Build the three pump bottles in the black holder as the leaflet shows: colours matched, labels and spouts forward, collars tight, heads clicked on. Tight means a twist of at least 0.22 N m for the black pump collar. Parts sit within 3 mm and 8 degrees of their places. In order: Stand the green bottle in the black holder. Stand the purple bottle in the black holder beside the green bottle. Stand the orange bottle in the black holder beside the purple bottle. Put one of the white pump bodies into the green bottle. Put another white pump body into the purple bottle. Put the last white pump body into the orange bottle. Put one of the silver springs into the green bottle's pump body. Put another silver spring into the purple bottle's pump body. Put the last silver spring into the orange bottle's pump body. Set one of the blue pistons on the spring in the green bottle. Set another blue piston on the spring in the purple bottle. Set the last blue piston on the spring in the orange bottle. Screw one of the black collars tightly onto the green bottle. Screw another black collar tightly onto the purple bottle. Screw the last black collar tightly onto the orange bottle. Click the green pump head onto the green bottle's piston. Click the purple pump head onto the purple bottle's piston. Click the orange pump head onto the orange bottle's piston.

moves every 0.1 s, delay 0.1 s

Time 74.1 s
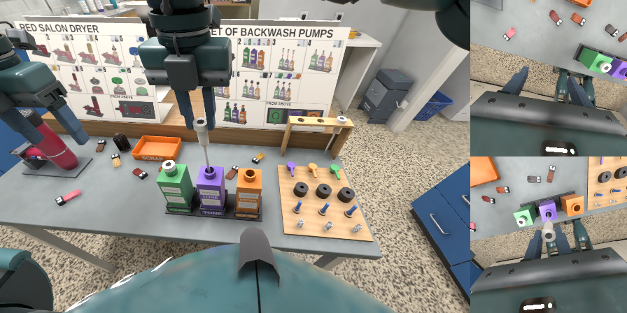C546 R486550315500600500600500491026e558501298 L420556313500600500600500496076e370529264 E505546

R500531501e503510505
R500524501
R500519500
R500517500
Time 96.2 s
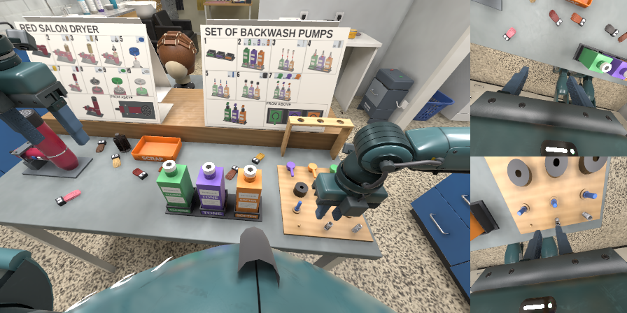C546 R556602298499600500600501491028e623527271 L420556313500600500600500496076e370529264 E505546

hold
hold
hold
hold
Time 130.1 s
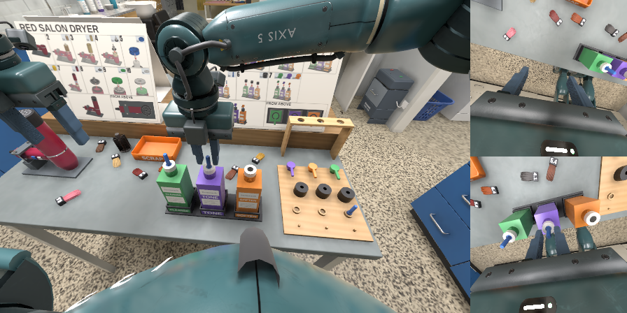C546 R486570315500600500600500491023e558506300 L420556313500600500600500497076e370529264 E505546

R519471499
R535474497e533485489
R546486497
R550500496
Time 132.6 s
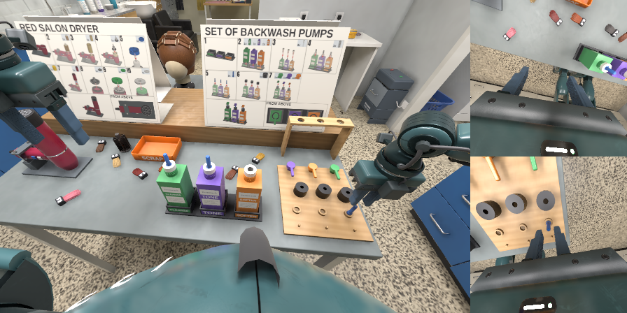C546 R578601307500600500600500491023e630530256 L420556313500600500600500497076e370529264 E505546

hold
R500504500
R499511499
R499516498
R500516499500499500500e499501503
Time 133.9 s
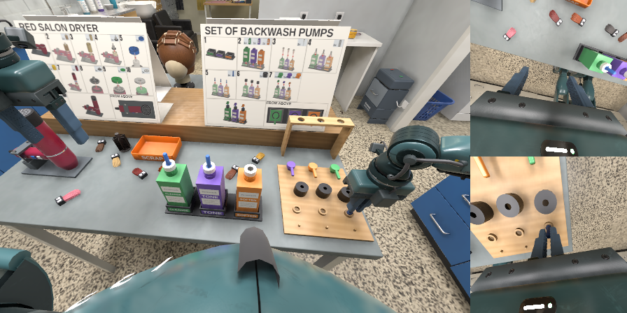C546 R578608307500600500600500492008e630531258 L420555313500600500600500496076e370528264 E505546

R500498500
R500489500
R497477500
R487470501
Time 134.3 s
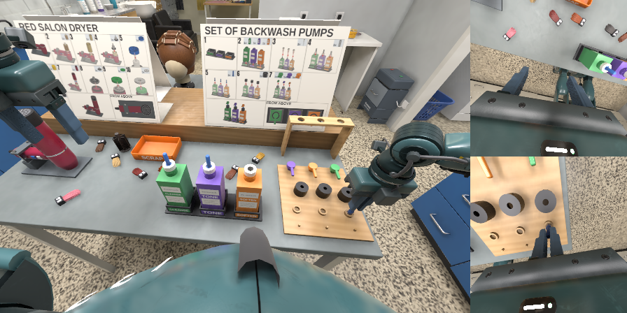C546 R578605307500600500600500492008e630531257 L420555313500600500600500497076e370528264 E505546

R477467502
R468466503
R463464504e483476526
R461464504e480475527
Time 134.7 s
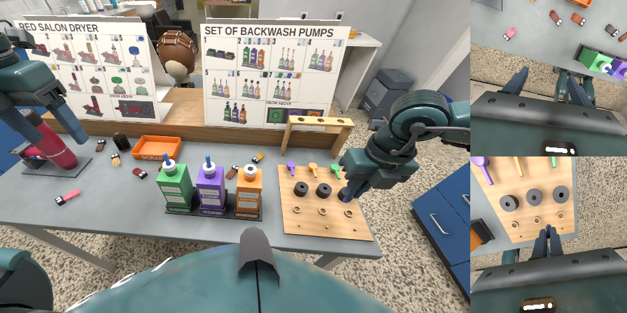C546 R567591308500600500600500492008e627525262 L420555313500600500600500497076e370529264 E505546

R460465504e477474526
R459467503
R457469504
R455473504500501500500
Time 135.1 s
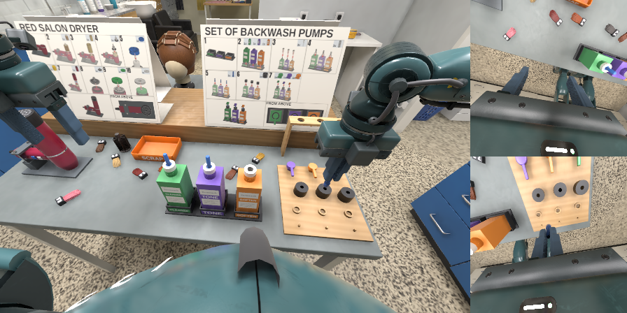C546 R550576309500600500600500492008e617514274 L420556313500600500600500497076e370529264 E505546

R452477504
R450482504e459480525
R449486505e457482523
R449489505e456487521
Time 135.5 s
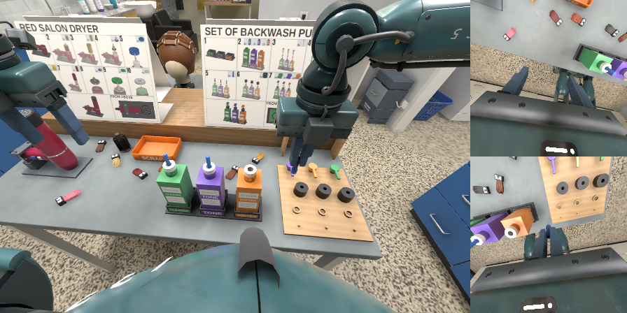C546 R529567311501600500600499491008e601506285 L420556313500600500600500497076e370529264 E505546

R452492504e458492518
R463496503e467496513
R476501502e478498508
R488506501
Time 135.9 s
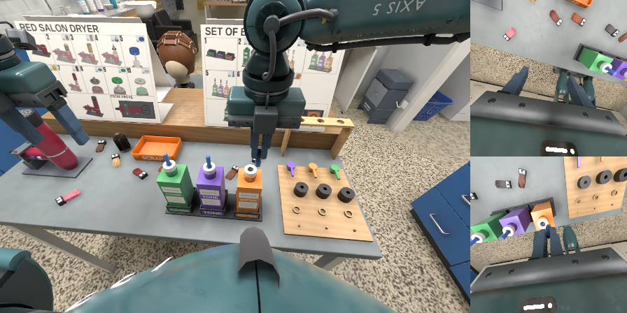C546 R511564313500600499600500491008e584502293 L420556313500600500600500497076e371529264 E505546

R495507501501500500500
R499505501
R500502500
hold
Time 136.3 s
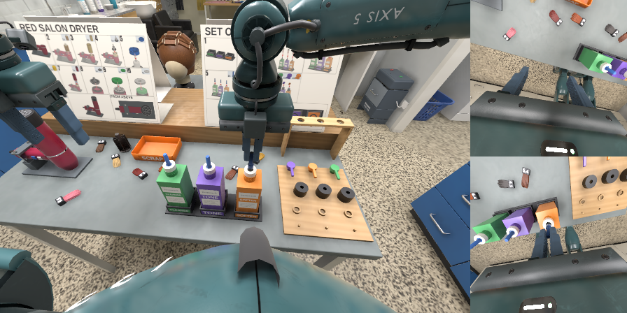C546 R509566313500600500600500491008e580502294 L420556313500600500600500496076e370529264 E505546

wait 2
R500501501
R500503501
R500505501
R500505500
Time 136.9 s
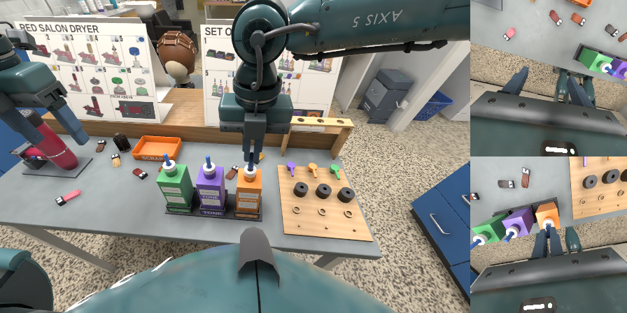C546 R509567313500600500600500491008e580502295 L420556313500600500600500497076e370529264 E505546

R500505500
R500505500
R500505500
R500504500
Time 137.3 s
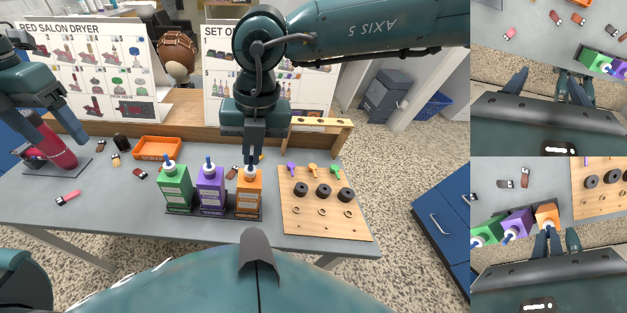C546 R509569313500600500600500491008e580503295 L420556313500600500600500497076e370529264 E505546

R500504500
R500504500
R500503500
hold
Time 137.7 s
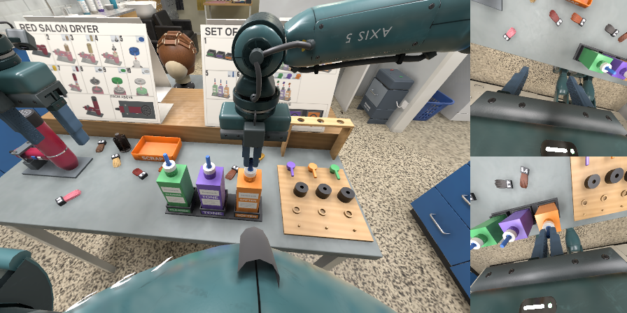C546 R509571313500600500600500491008e580504296 L420556313500600500600500497076e370529264 E505546

hold
R500500500500500500515
hold
hold
hold
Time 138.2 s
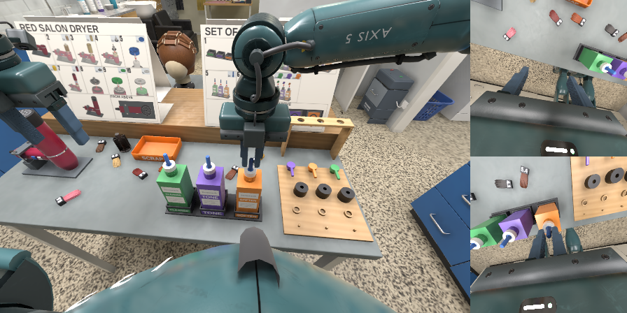C546 R509571313500600500600500491019e580504296 L420556313500600500600500497076e370529264 E505546

R500494500
R502481501
R510472503500504500530
R525471507500510500500
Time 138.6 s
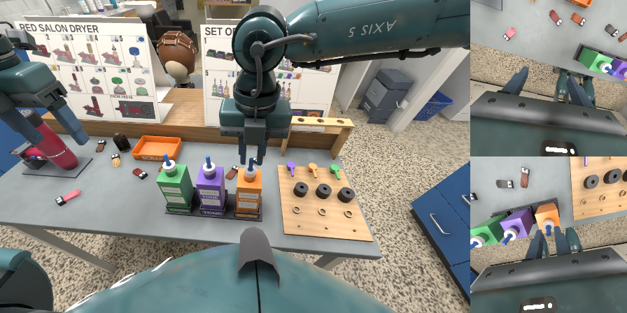C546 R509567313500600500600500491023e581503295 L420556313500600500600500497076e370529264 E505546

R535484510500515500500
R536505511500517500500e528502487
R534524510500518500500e524508491
R530536509500517500500e522514495
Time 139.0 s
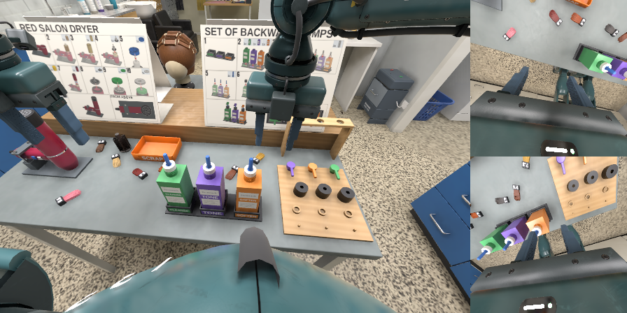C546 R521561317500600500596500472052e591501289 L420556313500600500600500496076e370529264 E505546

R528542507500516500500e519518498
R526545507500516500500e517519499
R526545507500516500500e515519499
R526545507500516500500
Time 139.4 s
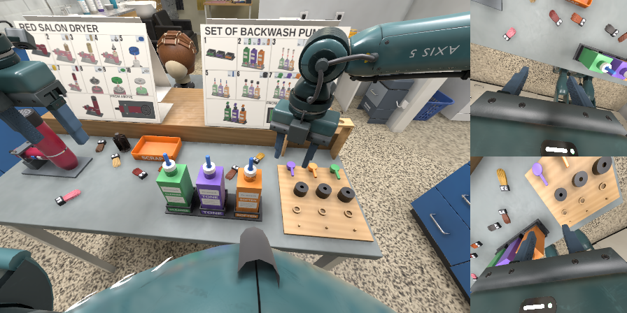C546 R534578321500600500586500449053e599508288 L420555313500600500600500497076e370529264 E505546

R525544507500516500500
R524543507500515500500
R521537506501513500500
R516527504501510500500
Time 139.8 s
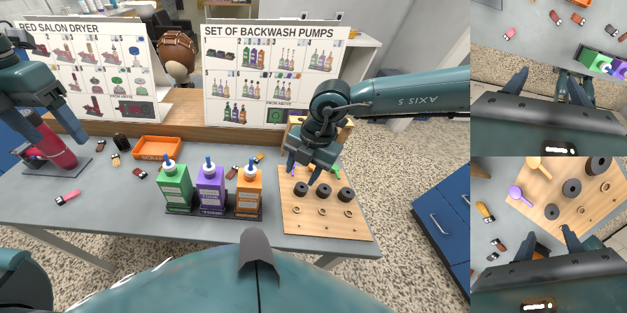C546 R544597324500600499572500430053e605517288 L420555313500600500600500497076e370529264 E505546

R509516502500506500500
R504507501
hold
hold
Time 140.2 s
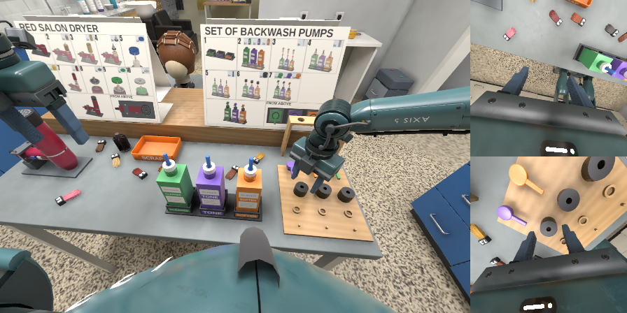C546 R549605325500600500564500423053e607522287 L420555313500600500600500497076e370529264 E505546

R500508500
R499516500e496504505
R500519500
R500517500
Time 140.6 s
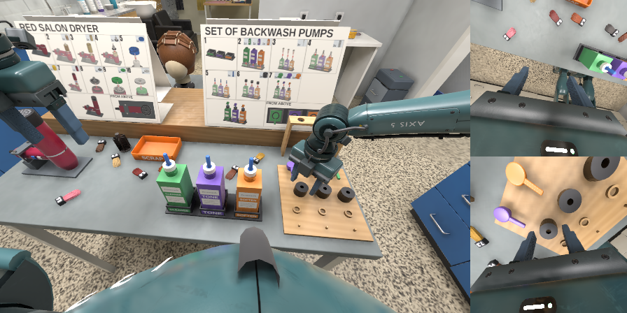C546 R549609325500600499565500424053e606523288 L420556313500600500600500496076e370529264 E505546

R500513500
R500507500501500500468
hold
hold
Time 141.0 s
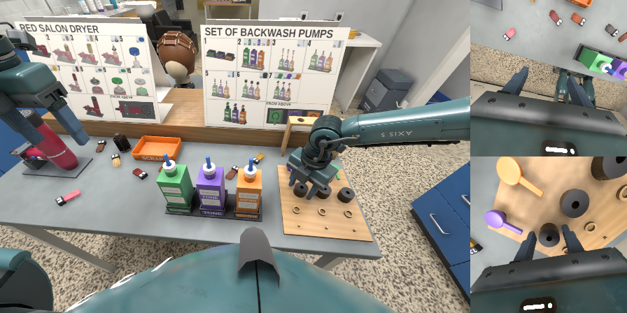C546 R549615325500600500564500424047e606526290 L420556313500600500600500496076e370529264 E505546

hold
R500498500
R499489500
R498477500500498500500
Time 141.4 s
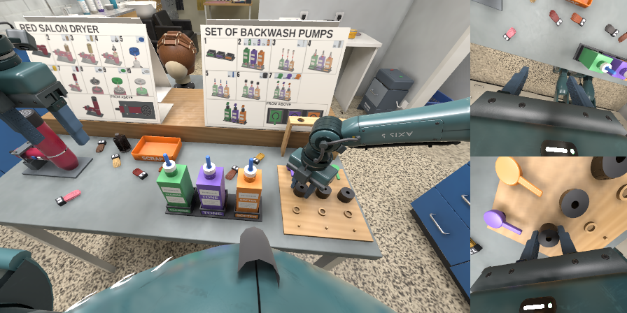C546 R549615325500600500564500423036e606525289 L420556313500600500600500497076e370529264 E505546

R493468500500493500500
R487463499499488500500
R480459498499483499500
R476457498500480499500e487478502
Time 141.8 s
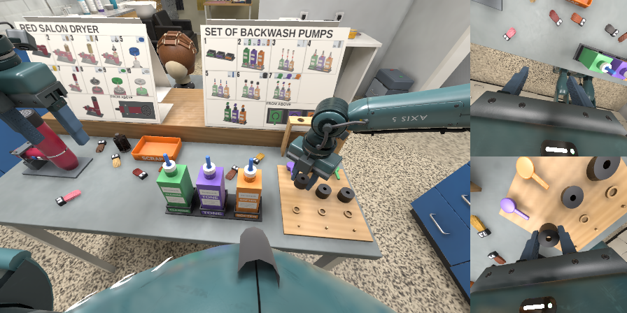C546 R546602325499600500572501430036e606520288 L420556313500600500600500497076e370529264 E505546

R474455498500478500500e485478502
R474455498499478500500e485480502
R474455498499478500500e484482503
R473456498500477500500e482483504
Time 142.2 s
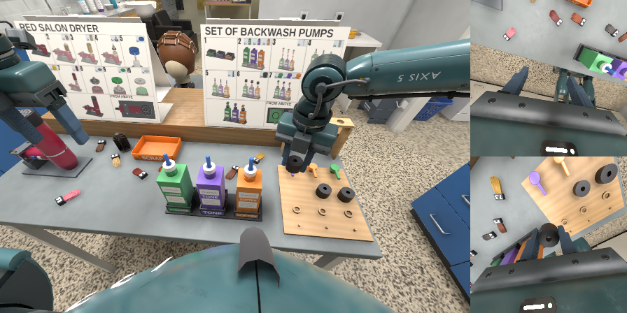C546 R536583324500600500590500456036e600511289 L420555313500600500600500497076e370529264 E505546

R468460497500476500500e477484506
R463466496500476500500
R457474496500476500500
R453482496499475500500
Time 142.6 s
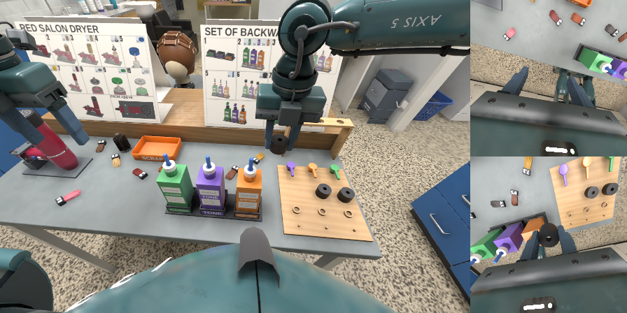C546 R522565322500600500599500490036e590504292 L420556313500600500600500497076e370529264 E505546

R450491495499476500500
R448497495500477500500e455499512
R448500495501478500500e454500509
R448500495501478500500e453503507
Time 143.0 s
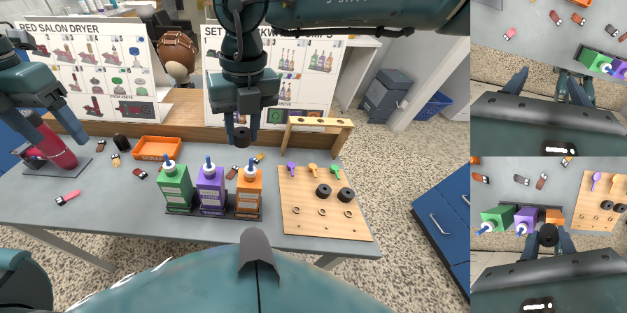C546 R501560320500600499597500526036e572503297 L420556313500600500600500497076e370529264 E505546

R448501495500478501500e453506505
R448501495500478501500
R451500495500479500500
R455500495500481500500
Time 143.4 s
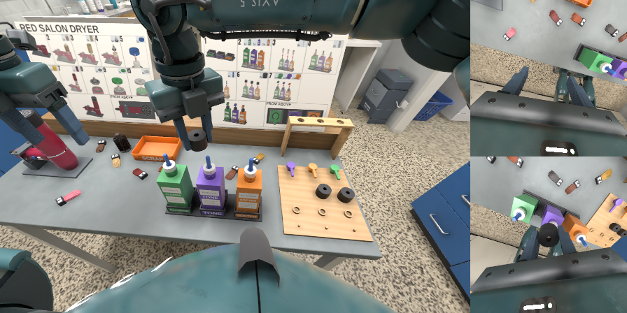C546 R479561318500600500583500556036e551506300 L420556313500600500600500497076e370529264 E505546

R467503497501486501500
R479506498501491501500
R490507499500495500500
R496508500500498500500
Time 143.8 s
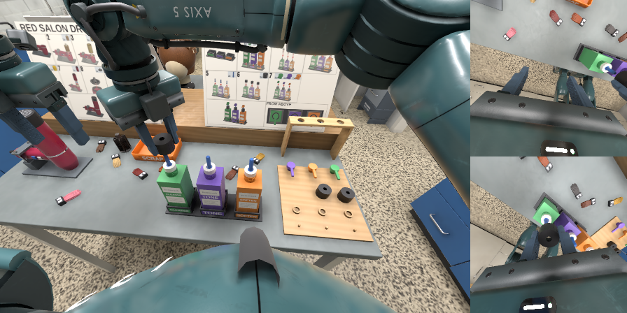C546 R464562317500600500569500572036e537509298 L420556313500600500600500496076e370529264 E505546

hold
hold
hold
hold
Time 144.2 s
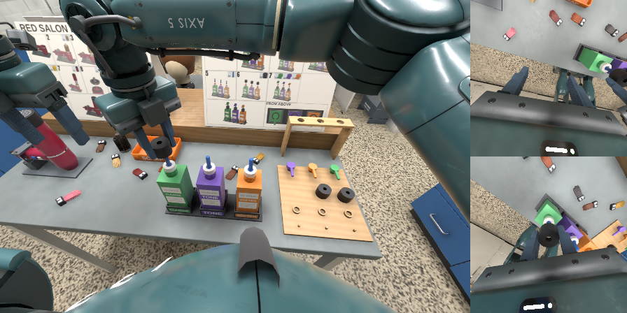C546 R463564317500600500568500574036e535510299 L420556313500600500600500496076e370529264 E505546

R500505500
R500510501
R500515501
R500516500
R501514500
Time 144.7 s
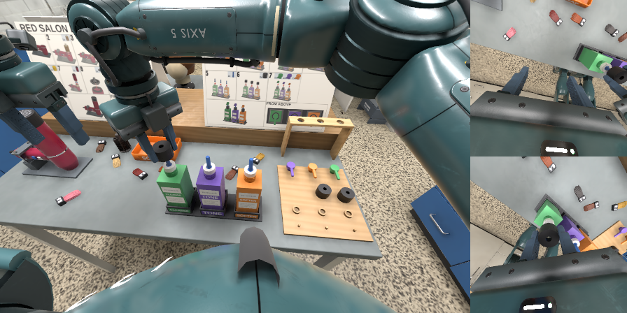C546 R463567317500600500568500574036e536512299 L420556313500600500600500497076e370529264 E505546

R500511500
R500510500
R500510499
R500509500
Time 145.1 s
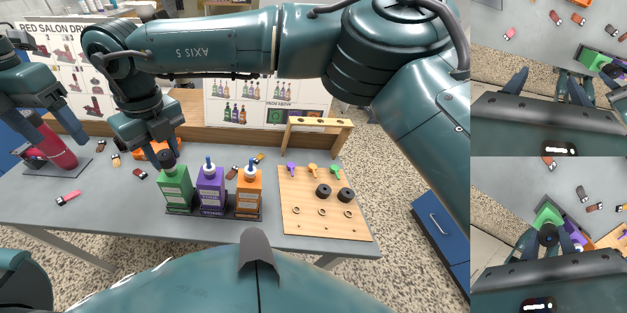C546 R463573317500600500568500574036e536514300 L420556313500600500600500497076e370529264 E505546

R499508500
R499507500
R500507500
hold
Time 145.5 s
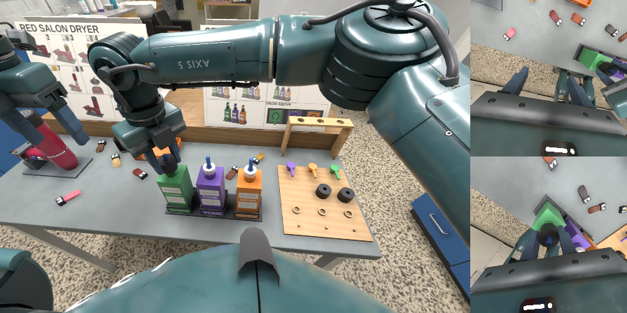C546 R463576317500600500568500573036e536516301 L420556313500600500600500497076e370529264 E505546

hold
hold
R501503500500513500500e499496498
R501503501500529500500
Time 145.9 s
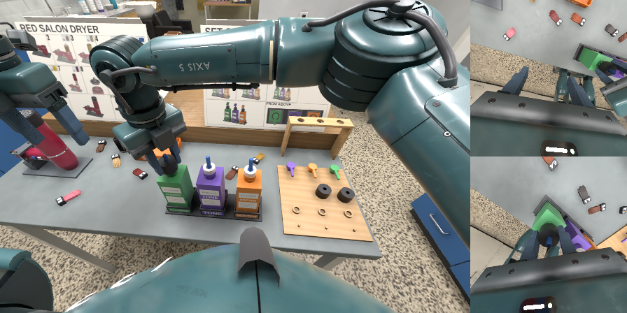C546 R463577317500600501569500572036e536516301 L420556313500600500600500496076e370529264 E505546

R502503501500544500500
R502503501500555500500
R501502500500560501500
R501500500501561500500e496487494
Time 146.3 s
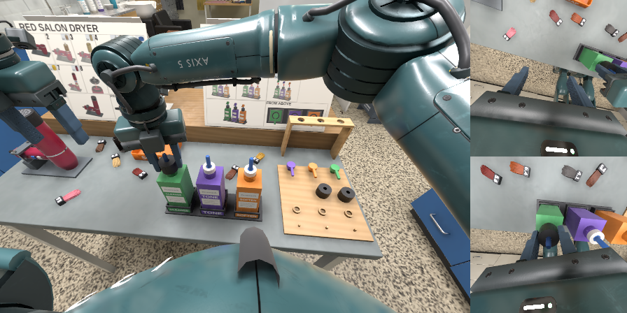C546 R463577317500600500599500512036e535513300 L420555313500600500600500497076e370529264 E505546

R501500500501561500500
R501500501501561500500
R501500501501561500500e494487492
R500500501501561500500
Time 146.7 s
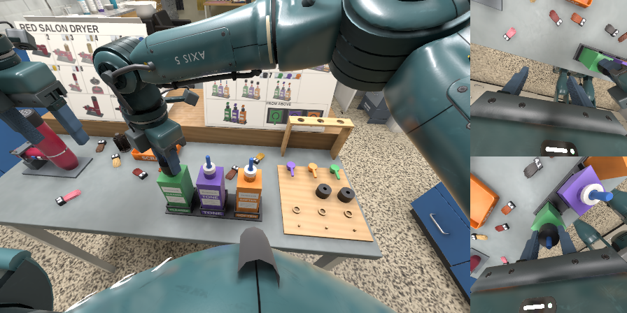C546 R463578317500600500571500430036e534509298 L420556313500600500600500497076e370529264 E505546

R500500501501560500500
R500500501501560500500
R501500501502561501500e497492495
R500500501502561500500e499496497
